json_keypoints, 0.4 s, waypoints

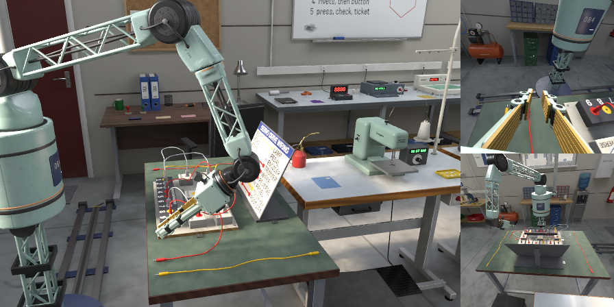R 517 -345 910, -76 15 -63, 23 97 -3, 27. Base. Camera 489 -1459 1556, 20 92 -34, 98 -21 0
{"arm": {"points": [607.7, -363.5, 986.0, 511.3, -367.9, 910.9, 521.9, -322.1, 909.3]}, "base": [0.0, 0.0, 0.000]}

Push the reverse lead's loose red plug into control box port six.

{"arm": {"points": [617.3, -370.1, 907.1, 512.1, -387.6, 847.3, 514.8, -340.5, 847.4]}}
